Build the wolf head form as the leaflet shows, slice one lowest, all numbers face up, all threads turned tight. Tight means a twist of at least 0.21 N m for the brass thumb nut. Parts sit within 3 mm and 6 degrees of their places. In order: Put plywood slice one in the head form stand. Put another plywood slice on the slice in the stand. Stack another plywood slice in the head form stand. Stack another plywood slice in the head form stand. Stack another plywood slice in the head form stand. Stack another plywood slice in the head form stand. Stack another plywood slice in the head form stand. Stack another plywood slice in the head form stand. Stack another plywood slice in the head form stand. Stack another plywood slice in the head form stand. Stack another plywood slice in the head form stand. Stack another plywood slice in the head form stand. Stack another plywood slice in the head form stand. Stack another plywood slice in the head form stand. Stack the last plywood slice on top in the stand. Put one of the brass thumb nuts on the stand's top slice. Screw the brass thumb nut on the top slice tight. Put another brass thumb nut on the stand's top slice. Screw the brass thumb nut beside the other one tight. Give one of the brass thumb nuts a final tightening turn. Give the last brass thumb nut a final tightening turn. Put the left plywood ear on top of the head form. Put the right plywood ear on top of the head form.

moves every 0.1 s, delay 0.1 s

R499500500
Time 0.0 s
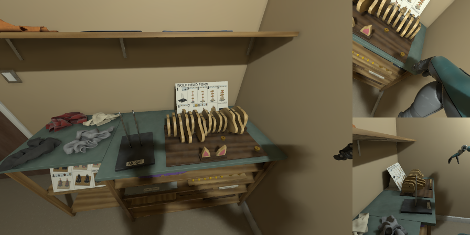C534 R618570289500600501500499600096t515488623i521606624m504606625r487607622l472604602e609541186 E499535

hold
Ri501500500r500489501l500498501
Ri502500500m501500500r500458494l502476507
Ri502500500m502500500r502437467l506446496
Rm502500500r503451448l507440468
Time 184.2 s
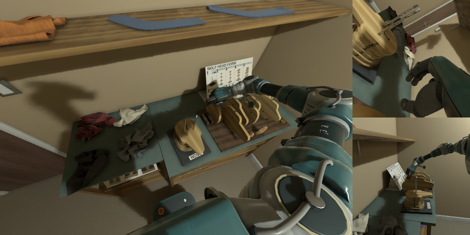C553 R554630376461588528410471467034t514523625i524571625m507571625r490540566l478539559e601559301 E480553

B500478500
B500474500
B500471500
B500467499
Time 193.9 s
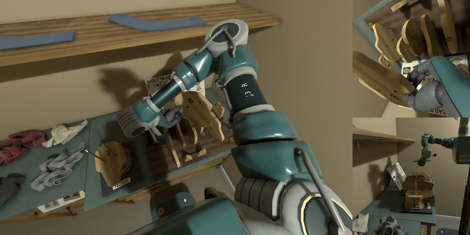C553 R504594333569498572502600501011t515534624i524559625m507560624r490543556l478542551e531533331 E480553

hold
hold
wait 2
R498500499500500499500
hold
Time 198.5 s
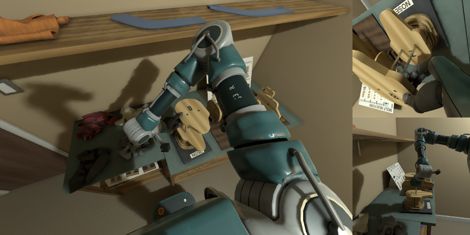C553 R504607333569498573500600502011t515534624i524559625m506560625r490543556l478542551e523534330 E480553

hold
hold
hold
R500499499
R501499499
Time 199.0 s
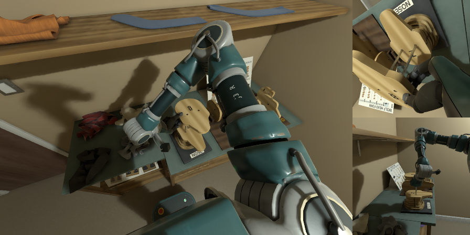C553 R504607333569498573500600502011t515534624i524560625m506560625r490543556l478542551e523534330 E480553

hold
hold
hold
R499502499500499500500
R499505499
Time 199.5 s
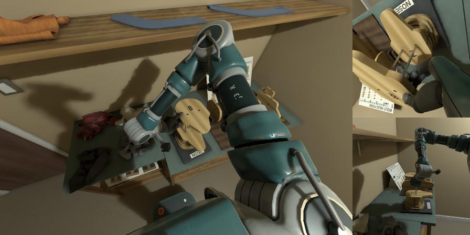C553 R504607333569498573500600502011t515534624i524559625m506560625r490543556l478542551e524533330 E480553

R499506499
R499506499
hold
hold
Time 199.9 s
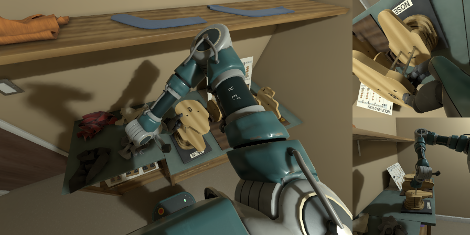C553 R504610333568499573500600502011t515534624i524560625m506560625r490543556l478542551e523535330 E480553

hold
R500499498
R500503498500500501500
R499519498498500507500
R499537498496500514500
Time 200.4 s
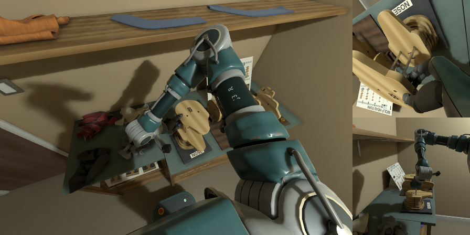C553 R504610333568499573499600502011t515534624i524559625m506560625r490543556l478542551e523536331 E480553

R500546498495500517500
R499547498495500517500
R499541498496500512500
R498533498497499507500t502515495i499493498m499493497
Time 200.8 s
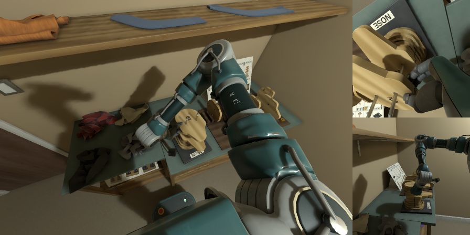C553 R504627333567516573480598496011t513534624i524559625m506561625r490543556l478542551e530546333 E480553

R497519498497499504500t501505499i500498500m500497499
R497507497497500504500t501499500i500501500m500500499e515514500
R497501496496500504500t500498500m500500499
R497499497495500504500t500501499i499499499m500499499
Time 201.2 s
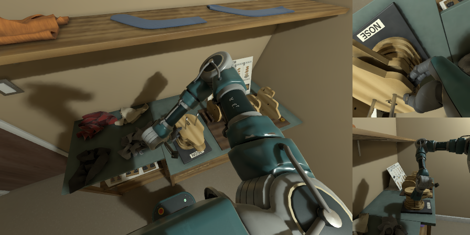C553 R503639333564527571470595491013t513533624i525561626m506563626r490543556l478542551e534553333 E480553

R497498498496500504500t500501500i500500499
R497499498496500504500t500498500i500503500m500503500
R497500498495499504500t500497500i500503500
R497500498495500504500i500503500m500503500
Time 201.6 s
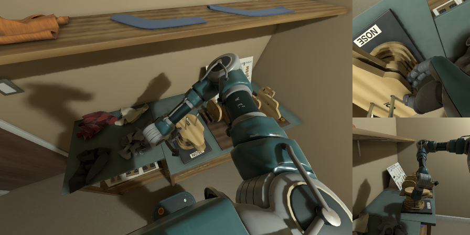C553 R502639332563536569464592485016t513532624i524562625m507564626r490543556l478542551e539553333 E480553

R498500497496500504500t500499500m500501500
R498500497496500504500m500499500
R497502498496500504500i499499500
R497504498495500504500
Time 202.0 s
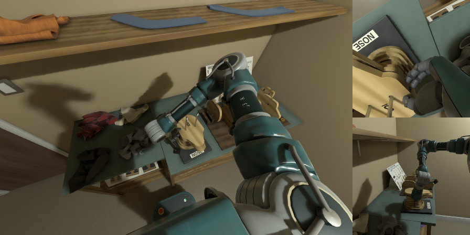C553 R501640332560544567459588479021t513530624i525566625m506566626r490543556l478542551e543552333 E480553

R498505498495500504500i499498500
R498504498495500505500t502501500i500498500m500498500r500497510l501497509
R498503498496500504500t502503499m500498499
R498501498496500504500t502509498i500497499m500495498r500499506l501499505
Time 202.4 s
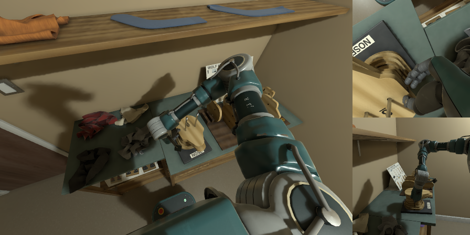C553 R500642331557553563453584473020t513530624i523564625m506565626r490542558l478541553e547553332 E480553

R498500498496500504500t501502500i500499500m500499500r500500502l500500502
R499498499496500504500t501504499i500498499m500498499r500500499l500500499
Rt500496501i500501501m500502501r500500501l500500501
R499499499499500501500t500496501
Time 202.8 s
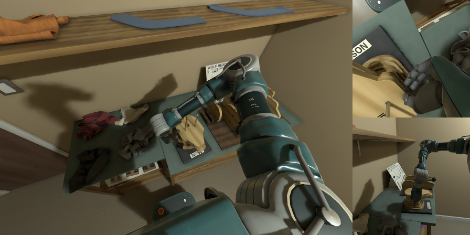C553 R500643331553560560448579468013t515534624i524562625m506561625r490540565l479539559e551553332 E480553

Rt500495502
Rt500498501
R499498499t500498500i500502500m500502500
R496490497t500497499i500504499m500504500
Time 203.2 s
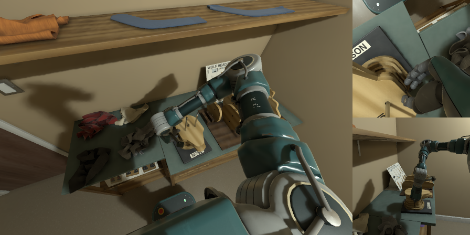C553 R499642331553561559447578467019t515530625i524563626m506563625r490540566l479539560e552553332 E480553

R491481494i500504500m500504500
R491470494499500503500
R494461497498501506500t500499500i500501500e517475496
R498453499498502509500
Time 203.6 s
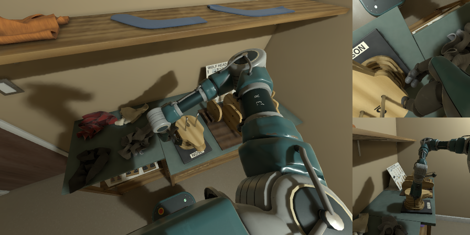C553 R497635330552562559446577466025t515527624i524567626m506567625r490540566l479539560e552549332 E480553

R499448499497502510500
R501446500497501511500
R505447503497501511500
R516456510496502512500
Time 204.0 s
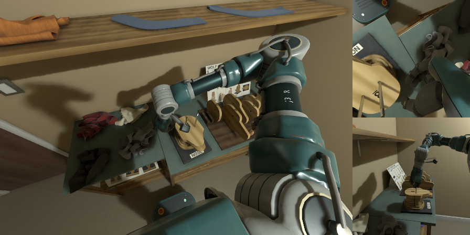C553 R496612330541573555433565464026t515526624i524567625m506567625r490540566l479539560e565538327 E480553

R527466518496502513500
R538479524497502512500
R543488527497502511500
R544493528497501510500
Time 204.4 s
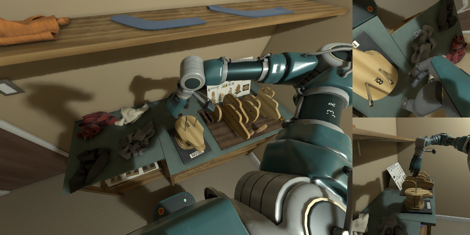C553 R509599338528582550421550463026t515526624i524567625m506567625r490540566l479539560e588538314 E480553

R543495528497501510500
R543495529497501510500
R543496530497501511500
R540499534498502511500
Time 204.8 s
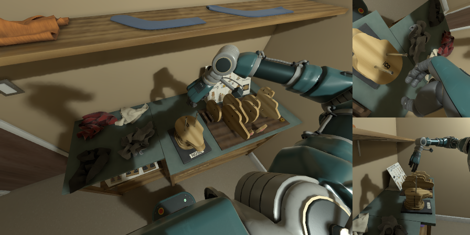C553 R527597351515588546414534462026t515526624i524567625m506567625r490540566l479539560e605546298 E480553

R535503538498502511500
R529507542497501511500
R523511544497501510500
R516519543498501509500e486499519
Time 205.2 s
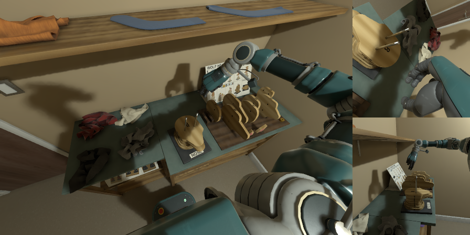C553 R541599368501591541409517463026t515526624i524567625m506567625r490540566l479539560e608548293 E480553

R508527539499501508500t500499500i500501500m500501500e483500523
R500534533499501507500e480505526
R494541527499501505500
R491542524500501504500
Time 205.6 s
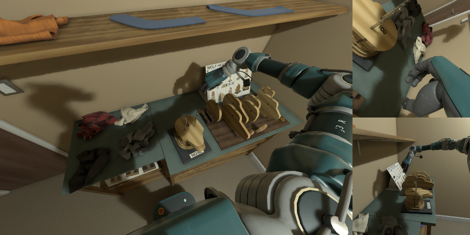C553 R544612384490592538407505464028t515526624i524568625m506568625r490540566l479539560e601549303 E480553

R491540521500500503500
R492533516500500502500
R494524511500500502500
R496512505
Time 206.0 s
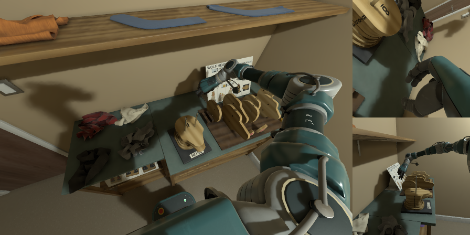C553 R541628393487592537406501465028t515526624i524568625m506568625r490540566l479539560e591556312 E480553

hold
hold
hold
hold
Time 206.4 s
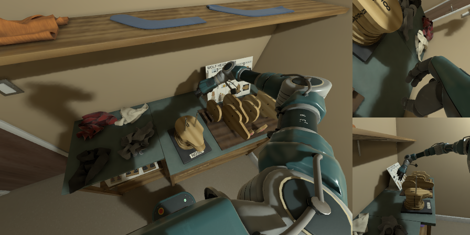C553 R540630394486592538406500465028t515526624i524568625m506568625r490540566l479539560e589558314 E480553

hold
B499498500
B497493500
B494485500
B491478500
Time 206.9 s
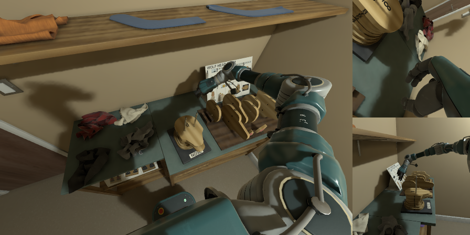C553 R541630394486592538407501465028t515526624i524568625m506568625r490540566l479539560e589558314 E480553

B489471500
B486466501
B484461501
B483458501
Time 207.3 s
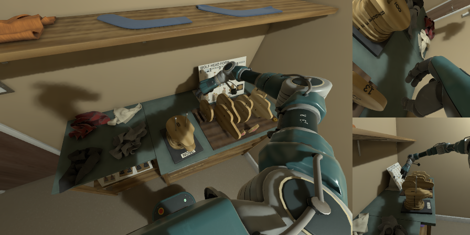C553 R541630394486592538406500465028t515526624i524568625m506568625r490540566l479539560e587558314 E480553

B482455501
B482455501
B482455501
B483457500
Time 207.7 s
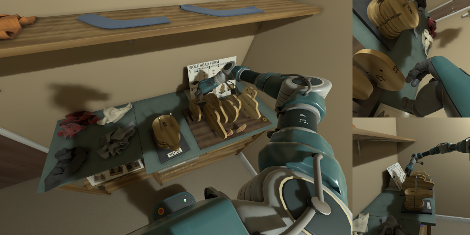C553 R540630394486592538406500465028t515526624i524568625m506568625r490540566l479539560e586558314 E480553

B484460501
B486465501
B488470501
B490476500
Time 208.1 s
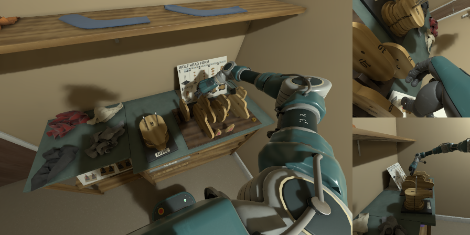C553 R540630394486592538406500465028t515526624i524568625m506568625r490540566l479539560e586558314 E480553

B493482500
B496490500
hold
hold
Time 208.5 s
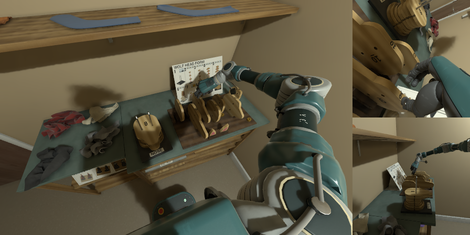C553 R539630394486592538406500465028t515526624i524568625m506568625r490540566l479539560e587558314 E480553

R502503496500501500500 B500500500
R506508494
R507514494501501500500
R503516497
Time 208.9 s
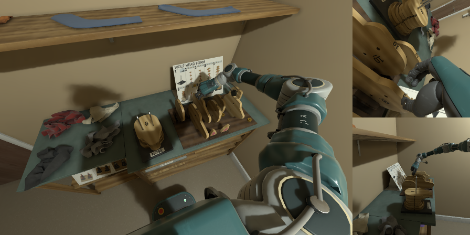C553 R542632394486592538406500465028t515526624i524568625m506568625r490540566l479539560e590559313 E480553

R499517498
R497515499t500502500i500498500m500497500
R499510499t500505500i500496500m500495500
R500504498i500496500m500495500
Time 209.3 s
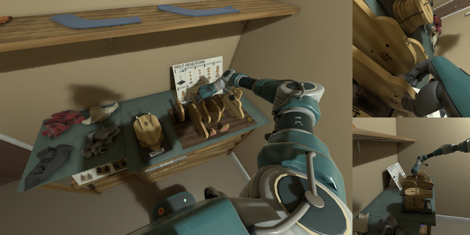C553 R542640393487591538406501466026t515527624i524567625m506567625r490540566l479539560e588562314 E480553

R500500498t500504500i500495500m500495500
R499500498t500503500i500495500m500495500
Rt500503500i500495500m500495500
Rt500504500i500495500m500495500
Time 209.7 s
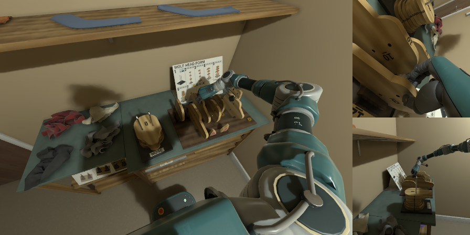C553 R542641393487591538406501466015t515531624i524561625m506561626r490540566l479539560e588563314 E480553

Rt500499500i500495500m500500499
Rt501505498i500498499m500497498
Rt501514496i499496498m499494497r500500498l500500498
Rt502521493i498493497m499491497r500500497
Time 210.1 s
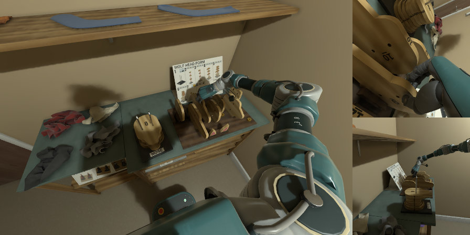C553 R542641393487591538406501466013t515531624i524559626m507559625r490540566l479539559e588563314 E480553

Rt502520493i498491497m499491496l501500497
Rm500490496r500500497
Rr500500497l501501498
Rl500500498
Rr500500497l500500498
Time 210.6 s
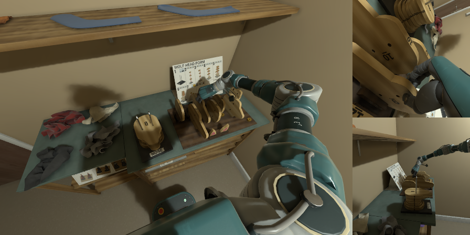C553 R542641393487591538406501466011t515533624i524559625m507558625r490540561l479540556e588563314 E480553

hold
Rr500501497l500501498
hold
R499499497
Rr499501498l500501498
hold
